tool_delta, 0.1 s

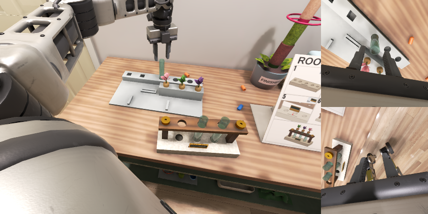R 319 249 86, 0 100 0, 51 0 -86, 36. L 6 328 578, 0 100 0, 94 0 33, 42. Base. Head 40 49. Camera 479, 0 75 66, 100 0 0

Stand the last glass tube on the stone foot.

R500500500 L500501517
